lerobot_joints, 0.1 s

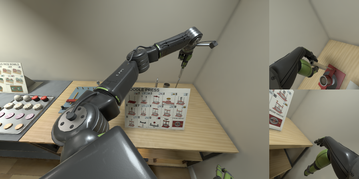R joints 26 47 -90 129 -47 -86 96, 368 -135 71, 58 0 -81, 81 -2 58, 96, tips 15 -12 123, 21 106 124, 4 106 125, -13 107 122, -28 104 102. L joints 97 29 -78 49 61 -77 42, 702 299 345, -1 -1 -100, -92 -38 1, 11, tips 15 -33 124, 23 -59 125, 6 -58 125, -10 -43 56, -22 -42 51. Torso joints 453. Base. Head 51 43. Camera 76 65 648, 46 58 -68, 78 -63 0
{"right_j1.pos": 25.9, "right_j2.pos": 46.5, "right_j3.pos": -90.0, "right_j4.pos": 129.0, "right_j5.pos": -47.1, "right_j6.pos": -85.6, "right_j7.pos": 96.1, "right_grip.pos": 100, "right_thumb_x.pos": 14.9, "right_thumb_y.pos": -12.1, "right_thumb_z.pos": 123.0, "right_index_x.pos": 21.1, "right_index_y.pos": 105.7, "right_index_z.pos": 124.2, "right_middle_x.pos": 3.9, "right_middle_y.pos": 106.4, "right_middle_z.pos": 125.3, "right_ring_x.pos": -12.5, "right_ring_y.pos": 106.7, "right_ring_z.pos": 121.6, "right_little_x.pos": -28.1, "right_little_y.pos": 104.4, "right_little_z.pos": 102.2, "left_j1.pos": 96.7, "left_j2.pos": 28.7, "left_j3.pos": -78.3, "left_j4.pos": 49.0, "left_j5.pos": 60.6, "left_j6.pos": -77.5, "left_j7.pos": 42.2, "left_grip.pos": 11, "left_thumb_x.pos": 15.1, "left_thumb_y.pos": -32.6, "left_thumb_z.pos": 123.8, "left_index_x.pos": 23.4, "left_index_y.pos": -58.6, "left_index_z.pos": 125.3, "left_middle_x.pos": 5.9, "left_middle_y.pos": -57.7, "left_middle_z.pos": 125.0, "left_ring_x.pos": -10.2, "left_ring_y.pos": -42.9, "left_ring_z.pos": 56.2, "left_little_x.pos": -22.0, "left_little_y.pos": -41.9, "left_little_z.pos": 50.9, "t1.pos": 452.8, "forward.pos": 0.0, "left.pos": 0.0, "turn_left.pos": 0.0, "pan.pos": 51.3, "tilt.pos": 42.5}

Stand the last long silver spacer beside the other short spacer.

{"right_j1.pos": 25.9, "right_j2.pos": 46.5, "right_j3.pos": -90.0, "right_j4.pos": 129.1, "right_j5.pos": -47.2, "right_j6.pos": -85.6, "right_j7.pos": 96.1, "right_grip.pos": 100, "right_thumb_x.pos": 14.9, "right_thumb_y.pos": -12.0, "right_thumb_z.pos": 123.1, "right_index_x.pos": 21.1, "right_index_y.pos": 105.6, "right_index_z.pos": 124.3, "right_middle_x.pos": 3.9, "right_middle_y.pos": 106.3, "right_middle_z.pos": 125.3, "right_ring_x.pos": -12.6, "right_ring_y.pos": 106.7, "right_ring_z.pos": 121.6, "right_little_x.pos": -28.2, "right_little_y.pos": 104.3, "right_little_z.pos": 102.2, "left_j1.pos": 96.1, "left_j2.pos": 26.9, "left_j3.pos": -78.3, "left_j4.pos": 46.8, "left_j5.pos": 60.2, "left_j6.pos": -76.0, "left_j7.pos": 41.1, "left_grip.pos": 0, "left_thumb_x.pos": 17.4, "left_thumb_y.pos": -47.0, "left_thumb_z.pos": 119.4, "left_index_x.pos": 21.4, "left_index_y.pos": -48.3, "left_index_z.pos": 121.5, "left_middle_x.pos": 5.8, "left_middle_y.pos": -52.0, "left_middle_z.pos": 122.5, "left_ring_x.pos": -10.6, "left_ring_y.pos": -42.4, "left_ring_z.pos": 55.8, "left_little_x.pos": -21.3, "left_little_y.pos": -41.0, "left_little_z.pos": 51.5, "t1.pos": 452.7, "forward.pos": -0.1, "left.pos": 0.1, "turn_left.pos": 0.0, "pan.pos": 51.1, "tilt.pos": 42.4}
